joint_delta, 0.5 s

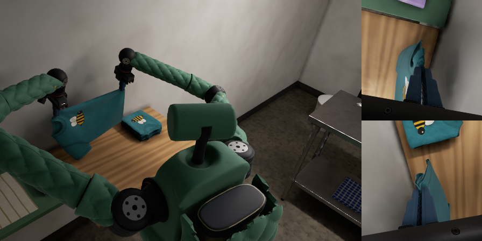R joints 83 38 -67 93 77 -101 -48, 882 -184 1172, 18 2 -98, -97 -15 -18, 3. L joints 119 42 -116 103 -81 75 -24, 818 200 1172, 18 3 -98, 97 16 18, 4. Torso joints 724. Camera -486 617 2153, 59 -55 -59, -60 -79 13

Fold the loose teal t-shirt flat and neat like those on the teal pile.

R524465504435472523467498 L506485507444483497466502
